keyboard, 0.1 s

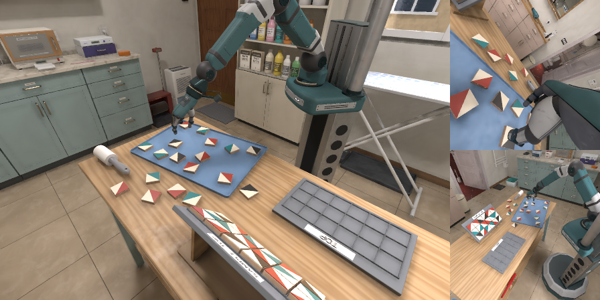R -173 434 764, -16 97 18, -71 1 -71, 36, tips 15 11 125, 15 80 125, 6 43 74. Base. Camera 554, 0 58 82, 100 1 0

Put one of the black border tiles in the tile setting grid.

> a10 f12 s14 i1 q2 j1 z5
